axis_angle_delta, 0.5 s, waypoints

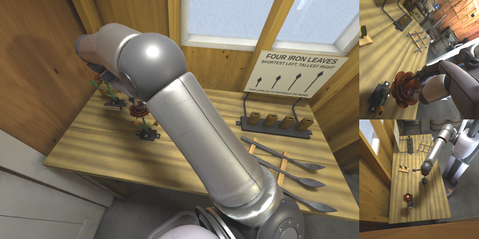R 492 -99 1064, 0 0 -100, -82 -57 -1, 17, tips 12 23 104, 20 53 105, 5 53 105, -8 36 47. Base. Head -31 53. Camera 115 -38 1443, 52 -31 -80, -51 -86 0

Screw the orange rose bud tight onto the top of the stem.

position: 0.1 0.1 -0.1; rotation: 0.02 0.09 -1.00 4.5; gripper: 0.3; thumb: 0.1 0.1 0.0; index: 0.0 -0.1 0.0; middle: 0.0 -0.1 0.0; ring: 0.0 0.0 0.0
